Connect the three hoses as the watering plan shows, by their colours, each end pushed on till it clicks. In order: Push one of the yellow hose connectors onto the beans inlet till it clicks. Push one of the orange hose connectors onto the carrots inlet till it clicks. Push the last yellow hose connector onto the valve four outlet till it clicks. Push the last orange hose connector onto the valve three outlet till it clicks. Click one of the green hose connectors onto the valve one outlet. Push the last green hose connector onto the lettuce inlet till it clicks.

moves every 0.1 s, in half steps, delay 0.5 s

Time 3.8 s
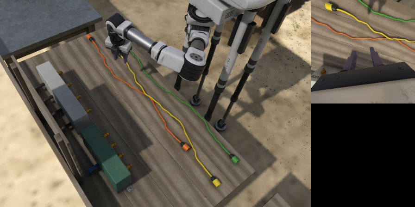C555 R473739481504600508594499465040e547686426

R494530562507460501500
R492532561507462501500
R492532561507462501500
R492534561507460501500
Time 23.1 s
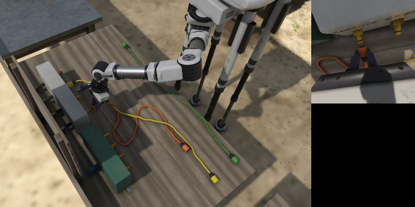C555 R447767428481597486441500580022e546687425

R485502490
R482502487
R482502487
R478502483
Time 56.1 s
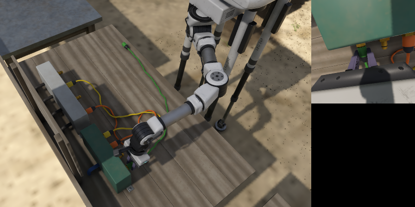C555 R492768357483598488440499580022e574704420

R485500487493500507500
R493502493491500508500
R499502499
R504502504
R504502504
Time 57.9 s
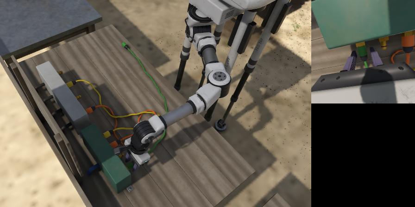C555 R493767358480597485441500581040e578703421

R493490616501526499500
R492494617503526500500
R493498616503524500500e520500506
R493500616500524500500
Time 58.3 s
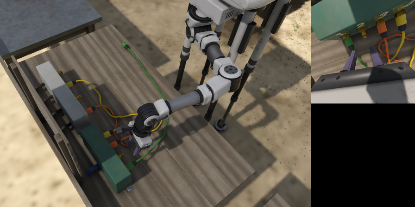C555 R494756374478597488455500589040e588696423

R490502616500526500500
R490502616501526499500
R490504616503526500500
R490506616503526500500
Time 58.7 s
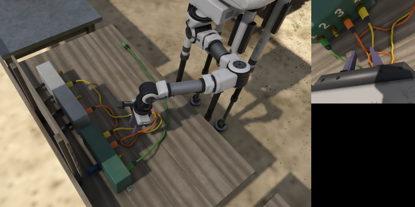C555 R493753398476597492472501596040e595693426

R490506613500526500500
R490506613500526500500
R489506614501526499500
R490506613501524499500
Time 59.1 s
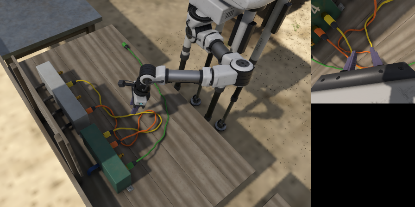C555 R491753422475597497490501599040e596692427

R489506612501524501500
R489508612501526501500
R489508612501526499500
R489510612501526499500
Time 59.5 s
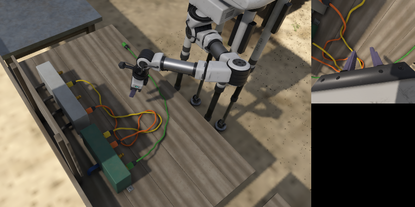C555 R488754447475597501509501600040e591691425

R489510612500524500500
R489510612500524500500
R489510612501526501500
R487510613501526501500
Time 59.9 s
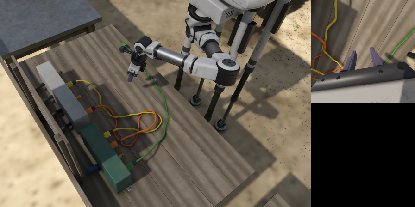C555 R485755471475597507527500596040e579689423

R486512612501526501500
R487514610501524499500
R487514610501524499500e381512552
R487516610500526500500
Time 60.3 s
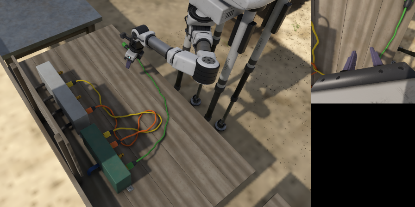C555 R483757495477597511544501590040e558687423

R485518607501526501500
R485522590501522501500
R489526569501518501500
R492524541
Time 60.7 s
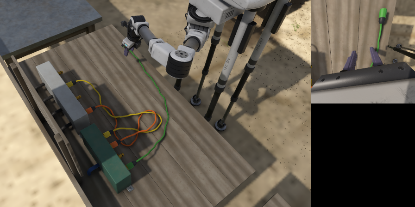C555 R480760519480597515560500580040e532686430

R496520516
R497514503500500500500
hold
hold
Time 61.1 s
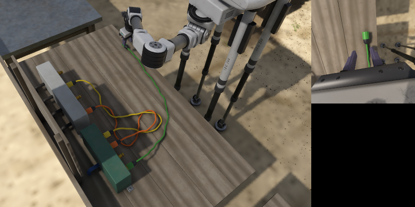C555 R477764541483597519574500568040e509689444

R499500499
hold
hold
R494516506501506499500
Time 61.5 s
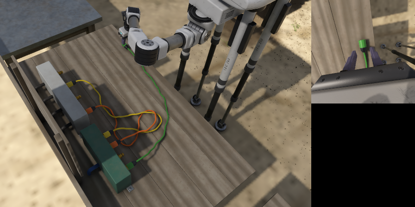C555 R476769547483597520577500564040e504692448

R490534513501510499500
R489544514
R490544513
R494534508
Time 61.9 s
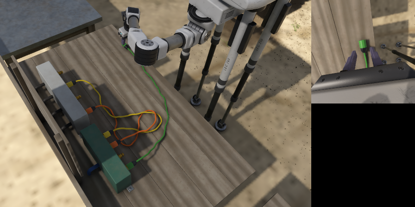C555 R476769547483597520577500564040e504692448

R496524504
R499512501
hold
hold
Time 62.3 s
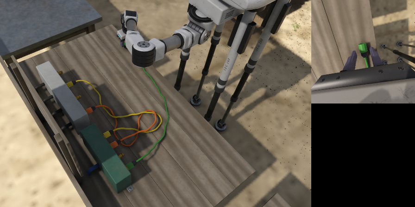C555 R474776549485597521579499561040e501696450

R500500500500500500460
hold
hold
hold
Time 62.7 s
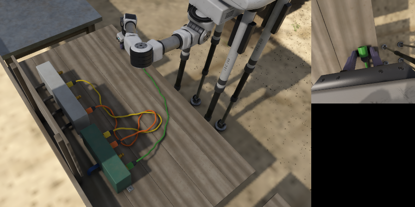C555 R473781550485597521579500561040e499699452

hold
hold
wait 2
R492480494500492500500
R483462486500480500500
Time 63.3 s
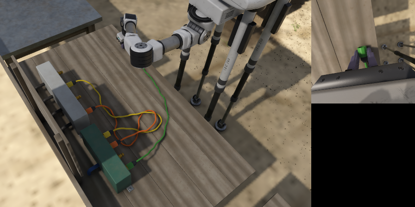C555 R473781550485597521579500561022e499699452

R466456469500470500500
R451462456500464500500
R441468446499460499500
R437476441497460500500
R436482443500460500500
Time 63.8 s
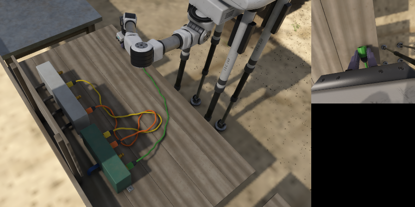C555 R472778549484597520577500564022e499698451

R434486441500460500500
R436488440500460500500
R436492440499462499500
R436494440499462499500
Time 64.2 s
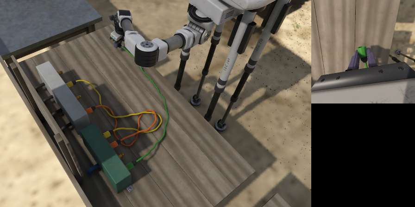C555 R461770539480597515557499582022e504694448

R436494440499460501500
R438496440499460501500
R438498440500460500500
R436498440500460500500
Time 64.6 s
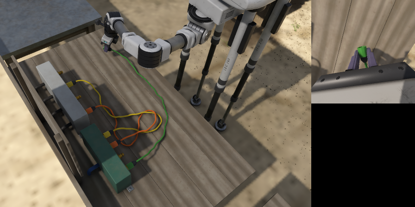C555 R448767526477597508531499595022e507692445

R436500440500460500500
R437500441500462500500
R437500441500462500500
R436502440500460500500
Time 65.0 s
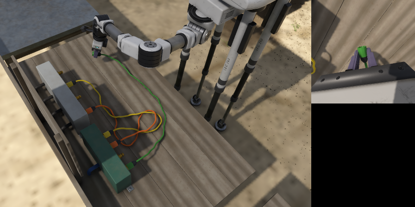C555 R435767513476597501502500600022e507691445

R437504444500460500500
R444504451500460500500
R454504461500464500500
R466502474500478500500
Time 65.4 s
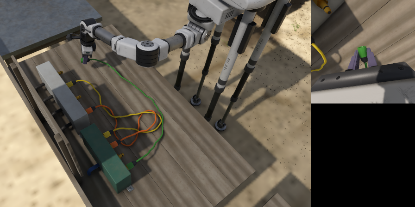C555 R421767500477597494473499596022e505693447

R478500483
R487498493
R494498497499500501500
R499500499
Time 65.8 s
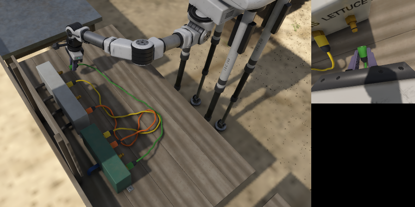C555 R409768489481597488446500584022e500695452

hold
R500500500
hold
hold
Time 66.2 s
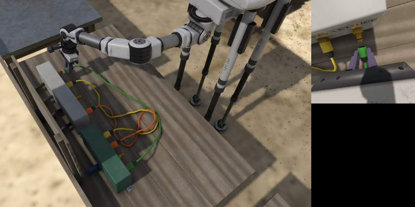C555 R405768486482597487441500581022e497697455

hold
R493500496501500499500
R485500490
R482500487
R482500487
R483498488
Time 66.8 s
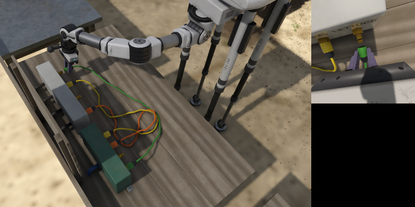C555 R405768485481597486441500581022e497696455

R483498488
R483498488
R482498487
R479498487
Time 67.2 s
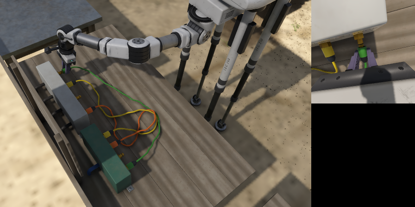C555 R402768483482597487441500581022e496698456

R478498486
R473498481
R469498480
hold
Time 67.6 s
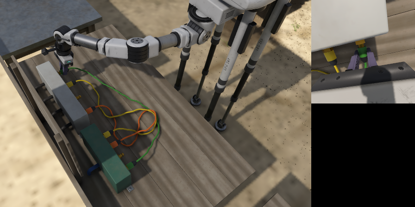C555 R399768481483598487441500581022e494699458

R476498484
hold
hold
R483500488496500510500
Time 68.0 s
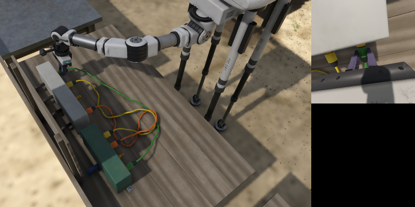C555 R398768481485598488441501581022e493700460

R492502494
R499502499497500508500
R503502503
R506502503
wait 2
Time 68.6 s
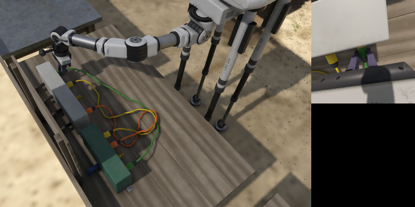C555 R398768480485598487441501581022e493700460

R501502501501500499518
R500502500
R500500500
R501498501
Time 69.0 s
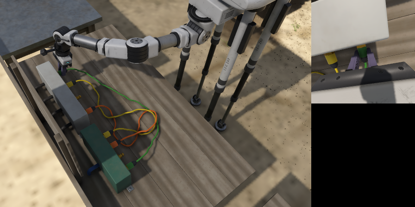C555 R398768480481597486441500581022e494699457

R504484501
R508468506
R518448513
R528434520
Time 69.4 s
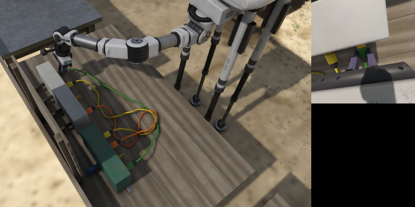C555 R398768480481597486441500581023e494699458

R539424529499500499500
R550420537
R560424545
R566434547
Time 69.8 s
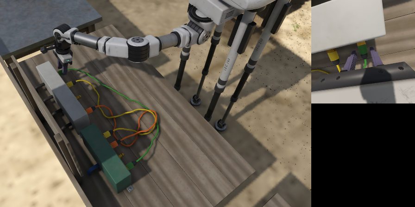C555 R399763481481597486441500581040e495697457

R562450543e523480483
R548464534e513502485
R527482519e507504490
Re500504497
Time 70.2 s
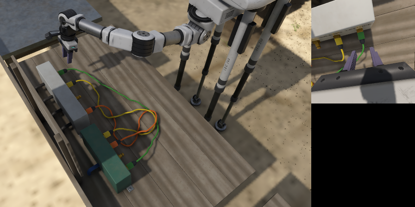C555 R408747488481597486441500580040e499687455

R501500501
hold
hold
hold
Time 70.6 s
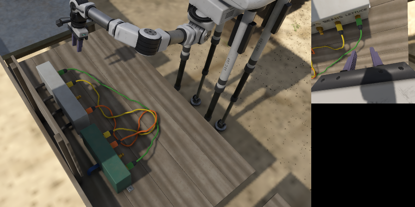C555 R419737496481597486441500580040e505681452

hold
hold
hold
hold
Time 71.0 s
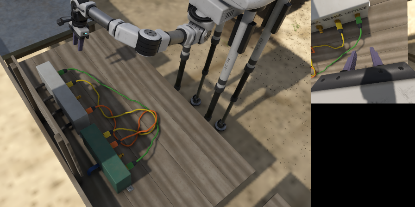C555 R420737497481597486441500580040e505682451

hold
hold
hold
hold
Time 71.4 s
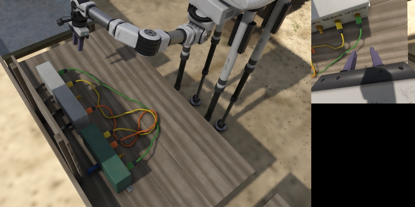C555 R420737497481597486441500580040e505682451

hold
hold
hold
hold
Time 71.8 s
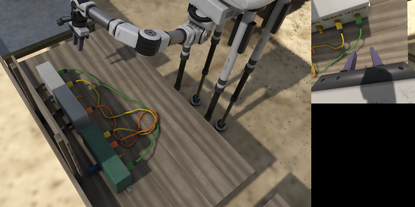C555 R420737497481597486441500580040e505682451

done
